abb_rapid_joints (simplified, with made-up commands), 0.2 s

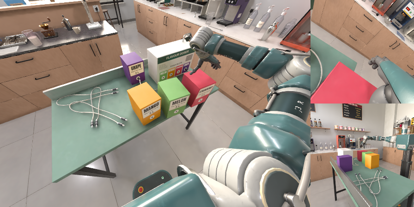R joints 109 74 -108 96 -121 101 -75, 495 -502 234, 0 0 -100, 4 -100 0, 96, tips 15 -37 106, 21 129 107, 4 128 109, -13 128 106, -32 123 86. Torso joints 759. Base. Camera 121 -36 612, 56 -24 -80, -40 -92 0
MoveAbsJ [108.8,74.2,-107.6,95.6,-120.8,101.0,-75.1], v10, fine, tool0;
g_MoveTo 96.0;
Set_thumb [14.6,-36.6,106.4];
Set_index [20.8,129.2,106.9];
Set_middle [4.0,127.9,109.5];
Set_ring [-13.1,127.8,105.9];
Set_little [-31.7,122.9,86.1];
Set_torso [758.7];
Set_base [0.0,0.0,0.0];

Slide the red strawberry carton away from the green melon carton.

MoveAbsJ [107.9,74.0,-107.8,95.5,-121.0,100.1,-74.5], v40, fine, tool0;
Set_thumb [15.0,-36.7,106.2];
Set_index [20.9,129.4,106.8];
Set_middle [4.4,130.4,108.0];
Set_ring [-12.4,130.8,104.4];
Set_little [-30.4,124.9,83.8];
Set_base [0.0,-0.1,0.0];
